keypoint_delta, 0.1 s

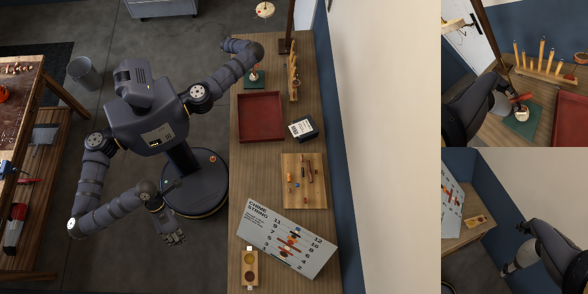R -302 1161 174, 0 100 0, 43 0 -90, 96, tips 15 -12 123, 21 106 124, 4 106 125, -13 107 122, -28 104 102. L 21 1460 1133, 30 90 -31, -72 0 -69, 4, tips 17 -32 125, 16 -59 126, 7 -45 65, -10 -42 58, -21 -41 52. Camera 2424, -11 92 38, 99 12 0

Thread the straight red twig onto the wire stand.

R500500500 L499535499504500505497500499t501488497i502512496m500500499r500500499l500500499
